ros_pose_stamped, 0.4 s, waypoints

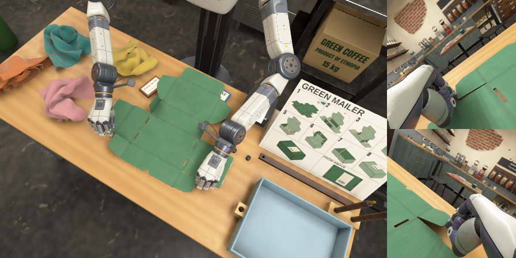R 795 -44 34, 38 31 -87, 85 26 46, 0, tips 21 44 80, 17 48 124, 6 44 74, -10 40 66, -22 38 60. L 802 324 10, 46 -4 -89, -89 6 -46, 0, tips 21 -44 80, 18 -45 124, 6 -43 74, -10 -41 66, -22 -39 60. Base. Camera 1017 342 884, -41 -13 -90, -45 89 7
right_pose: {position: {x: 0.7949, y: -0.0442, z: 0.0335}, orientation: {x: 0.555, y: 0.792, z: 0.243, w: 0.067}}
right_gripper: {position: 0.0000}
right_thumb: {thumb_x: 0.0209, thumb_y: 0.0438, thumb_z: 0.0804}
right_index: {index_x: 0.0172, index_y: 0.0480, index_z: 0.1242}
right_middle: {middle_x: 0.0059, middle_y: 0.0438, middle_z: 0.0743}
right_ring: {ring_x: -0.0101, ring_y: 0.0404, ring_z: 0.0663}
right_little: {little_x: -0.0223, little_y: 0.0384, little_z: 0.0601}
left_pose: {position: {x: 0.8020, y: 0.3245, z: 0.0104}, orientation: {x: -0.662, y: 0.712, z: -0.173, w: 0.159}}
left_gripper: {position: 0.0000}
left_thumb: {thumb_x: 0.0211, thumb_y: -0.0438, thumb_z: 0.0803}
left_index: {index_x: 0.0179, index_y: -0.0451, index_z: 0.1235}
left_middle: {middle_x: 0.0063, middle_y: -0.0434, middle_z: 0.0741}
left_ring: {ring_x: -0.0096, ring_y: -0.0407, ring_z: 0.0657}
left_little: {little_x: -0.0223, little_y: -0.0389, little_z: 0.0602}
base: {forward: 0.0000, left: 0.0000, turn_left: 0.000}

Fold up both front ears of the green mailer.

right_pose: {position: {x: 0.7952, y: -0.0056, z: 0.0627}, orientation: {x: 0.528, y: 0.810, z: 0.248, w: 0.055}}
right_thumb: {thumb_x: 0.0208, thumb_y: 0.0439, thumb_z: 0.0805}
right_index: {index_x: 0.0162, index_y: 0.0512, index_z: 0.1253}
right_middle: {middle_x: 0.0059, middle_y: 0.0438, middle_z: 0.0742}
right_ring: {ring_x: -0.0102, ring_y: 0.0398, ring_z: 0.0668}
right_little: {little_x: -0.0223, little_y: 0.0384, little_z: 0.0600}
left_pose: {position: {x: 0.8017, y: 0.3197, z: 0.0084}, orientation: {x: -0.662, y: 0.713, z: -0.173, w: 0.157}}
left_thumb: {thumb_x: 0.0214, thumb_y: -0.0441, thumb_z: 0.0798}
left_index: {index_x: 0.0167, index_y: -0.0482, index_z: 0.1248}
left_middle: {middle_x: 0.0061, middle_y: -0.0430, middle_z: 0.0746}
left_little: {little_x: -0.0223, little_y: -0.0389, little_z: 0.0601}
base: {forward: 0.0000, left: 0.0001, turn_left: 0.000}
